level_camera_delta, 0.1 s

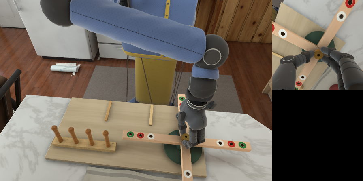R 185 659 400, 0 100 -1, 34 -1 -94, 18, tips 0 -21 176, 15 18 177, -15 22 177. Base. Camera 764, 0 72 69, 100 0 0

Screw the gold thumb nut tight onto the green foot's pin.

R498501499500536500503t500498500i500502500m500502500 B500500500
